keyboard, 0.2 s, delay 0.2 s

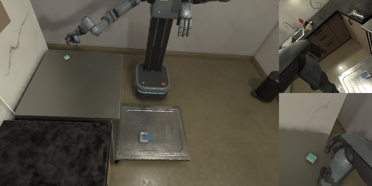R -412 775 1056, -16 95 -28, -85 1 52, 23, tips 17 19 108, 26 74 109, 6 44 75, -13 40 67. L 280 510 938, 0 100 0, -2 0 100, 96, tips 17 13 122, 29 -106 123, 6 -107 125, -18 -107 121. Camera 1720, 7 76 64, 100 -9 0

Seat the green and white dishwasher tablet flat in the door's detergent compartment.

R> a15 f10 s3 k1 e7 l1 x1
